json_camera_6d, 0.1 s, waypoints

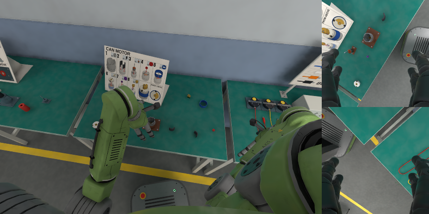R 409 174 658, -1 51 86, 75 -56 34, 126, tips 18 -74 147, 18 74 147, -18 74 147, -18 -74 147. L -74 53 618, 11 24 96, 30 92 -27, 126, tips 18 74 147, 18 -74 147, -18 -74 147, -18 74 147. Base. Camera 845, 0 -53 -85
{"right": {"position": [0.409, 0.174, 0.658], "rotation": [-0.656, -0.650, 0.383, 0.755, -0.561, 0.340], "gripper": 0.126, "thumb": [0.018, -0.074, 0.147], "index": [0.018, 0.074, 0.147], "middle": [-0.018, 0.074, 0.147], "ring": [-0.018, -0.074, 0.147]}, "left": {"position": [-0.074, 0.053, 0.618], "rotation": [0.947, -0.320, -0.031, 0.301, 0.915, -0.267], "gripper": 0.126, "thumb": [0.018, 0.074, 0.147], "index": [0.018, -0.074, 0.147], "middle": [-0.018, -0.074, 0.147], "ring": [-0.018, 0.074, 0.147]}, "base": [0.000, 0.000, 0.000]}

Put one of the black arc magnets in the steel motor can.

{"right": {"position": [0.409, 0.194, 0.688], "rotation": [-0.656, -0.650, 0.383, 0.754, -0.562, 0.339], "gripper": 0.126, "thumb": [0.018, -0.074, 0.147], "index": [0.018, 0.074, 0.147], "middle": [-0.018, 0.074, 0.147], "ring": [-0.018, -0.074, 0.147]}, "left": {"position": [-0.075, 0.073, 0.648], "rotation": [0.947, -0.320, -0.031, 0.301, 0.916, -0.267], "gripper": 0.126, "thumb": [0.018, 0.074, 0.147], "index": [0.018, -0.074, 0.147], "middle": [-0.018, -0.074, 0.147], "ring": [-0.018, 0.074, 0.147]}, "base": [0.000, 0.001, 0.000]}
